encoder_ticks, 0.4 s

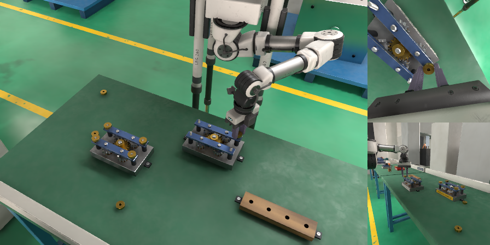R joints -90 102 82 134 76 87 -99, 558 125 96, 1 0 -100, -82 57 0, 27. Torso joints 625. Base. Camera 1276 162 887, -65 -22 -73, -31 95 -1
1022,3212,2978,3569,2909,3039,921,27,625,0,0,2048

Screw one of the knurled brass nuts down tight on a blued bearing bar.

1035,3154,2955,3568,2935,3100,1505,19,625,0,0,2048
